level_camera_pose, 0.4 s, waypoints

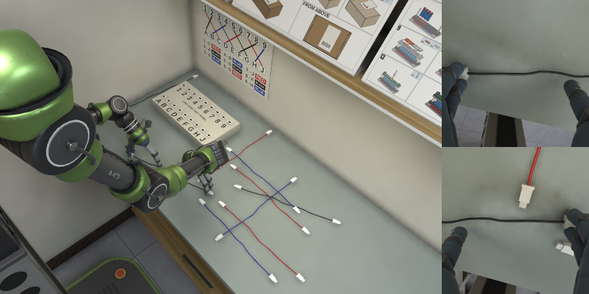R -106 1186 857, -11 99 7, 86 13 -50, 122, tips 0 -70 146, 12 69 147, -12 69 147. L -294 1186 968, 8 100 -5, 86 -10 -50, 122, tips 0 70 145, 12 -69 147, -12 -69 148. Base. Camera 1218, 0 76 65, 100 0 0
R473797464489599507586513450122t500500500i500500500m500500500 L426797492508600495586490450122t500500500i500500500m500500500 B500500500

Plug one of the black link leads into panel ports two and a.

R473795464488599507586514450122i500499500 L426796492512599493585486449121i500499500m500502501
